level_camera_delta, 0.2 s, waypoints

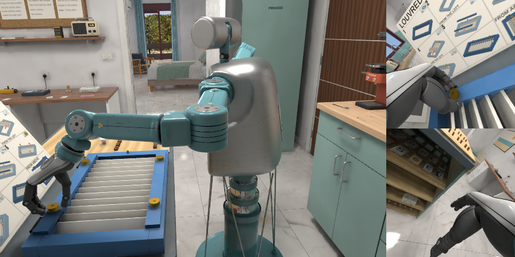R 68 545 1533, 7 100 -2, -96 8 28, 96, tips 15 -12 123, 21 106 124, 4 106 125. L -354 391 574, 0 100 0, 92 0 39, 33, tips 15 -22 124, 21 -71 125, 4 -70 125. Base. Camera 1340, -1 33 94, 100 2 0

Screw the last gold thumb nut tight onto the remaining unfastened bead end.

R500500500 L499500500500446500492t500495500i500505500m500505500 B500500500
